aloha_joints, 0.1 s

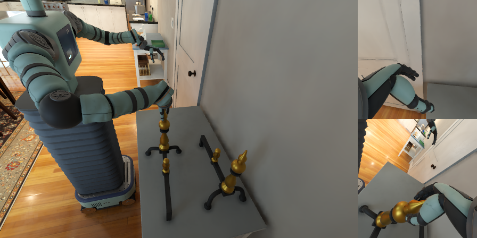R joints 44 73 -51 97 122 -62 -28, 454 -287 1078, -1 -1 -100, 41 91 -1, 38, tips 13 14 104, 18 65 105, 3 65 105. L joints 32 58 -31 121 55 -79 124, 500 201 1158, 32 -56 -76, -87 -50 0, 69, tips 13 1 104, 18 -81 106, 3 -80 106. Torso joints 424. Base. Camera 350 -865 1552, 22 73 -64, 97 -24 6
[0.560, 1.008, -0.549, 2.120, 0.954, -1.373, 2.161, 0.86, 0.013, 0.001, 0.104, 0.018, -0.081, 0.106, 0.003, -0.080, 0.106, 0.767, 1.272, -0.899, 1.685, 2.135, -1.085, -0.492, 0.47, 0.013, 0.014, 0.104, 0.018, 0.065, 0.105, 0.003, 0.065, 0.105, 0.424, 0.000, 0.000, 0.000]

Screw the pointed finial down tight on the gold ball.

[0.560, 1.009, -0.548, 2.120, 0.954, -1.372, 2.160, 0.86, 0.013, 0.002, 0.104, 0.018, -0.081, 0.106, 0.003, -0.081, 0.106, 0.846, 1.144, -0.893, 1.467, 2.423, -1.490, -0.861, 0.47, 0.013, 0.014, 0.104, 0.018, 0.065, 0.105, 0.003, 0.065, 0.105, 0.424, 0.000, 0.000, 0.000]
